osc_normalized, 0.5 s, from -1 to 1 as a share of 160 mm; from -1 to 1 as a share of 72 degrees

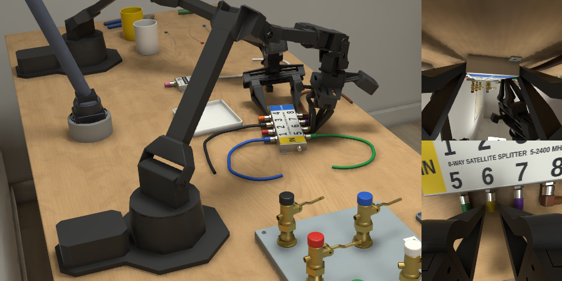R 472 -208 16, -20 4 -98, 31 95 -3, 18. L 440 -95 15, -10 -78 -62, 99 -13 1, 66. Camera -152 -1491 731, 25 85 -46, 95 -31 -5

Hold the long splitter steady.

[-0.019, -0.004, 0.145, -0.003, 0.009, -0.002, -0.35, 0.001, 0.013, 0.134, 0.003, 0.002, -0.001, -1.00]
